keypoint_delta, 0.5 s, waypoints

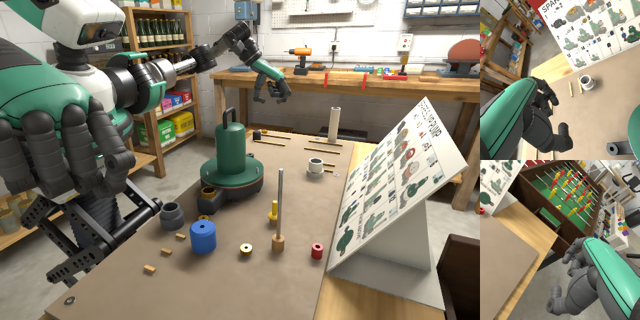R -145 128 202, 0 100 0, 94 0 -34, 25, tips 16 19 106, 16 74 108, 6 43 74, -10 40 66, -21 39 60. L 90 213 831, -1 100 0, -99 -1 16, 19, tips 17 -23 107, 17 -70 108, 6 -43 75, -10 -40 66, -21 -39 59. Base. Camera 1254, -1 43 90, 100 3 0

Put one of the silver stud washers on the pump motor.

R500500500504500498496500501t500501500i500500500m500500500r500500499l500500500 L567551589518500498485499504t501492497i501509497m500500498r500500499l500500500 B500500500
